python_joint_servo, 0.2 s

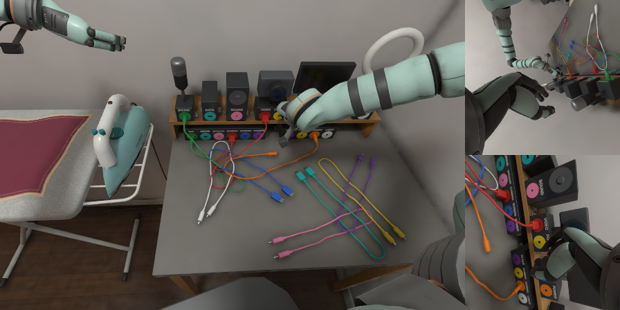R joints 95 77 -116 115 47 -66 91, 518 -358 146, 12 -45 -88, 99 16 5, 10, tips 15 23 90, 14 55 92, 6 36 63. L joints 84 32 -32 46 147 -100 -101, 637 46 380, 53 -66 -53, 78 63 0, 20, tips 13 -23 105, 18 -55 105, 4 -56 105. Torso joints 265. Base. Head -19 46. Camera 122 -27 605, 57 -22 -79, -32 -95 3
right.servo_j([1.665, 1.347, -2.019, 2.014, 0.822, -1.149, 1.593])
right.gripper.move(0.010)
right.move_thumb(0.015, 0.023, 0.090)
right.move_index(0.014, 0.055, 0.092)
right.move_middle(0.006, 0.036, 0.063)
left.servo_j([1.466, 0.556, -0.555, 0.809, 2.567, -1.751, -1.764])
left.gripper.move(0.020)
left.move_thumb(0.013, -0.023, 0.105)
left.move_index(0.018, -0.055, 0.105)
left.move_middle(0.004, -0.056, 0.105)
torso.move(0.265)
base.move(0.000, 0.000, 0.000)
head.move(-0.332, 0.811)

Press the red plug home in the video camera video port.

right.servo_j([1.683, 1.152, -2.020, 1.948, 1.060, -1.466, 1.897])
right.gripper.move(0.011)
right.move_thumb(0.015, 0.023, 0.091)
right.move_index(0.015, 0.055, 0.092)
left.servo_j([1.465, 0.557, -0.555, 0.812, 2.567, -1.750, -1.763])
left.move_index(0.018, -0.056, 0.106)
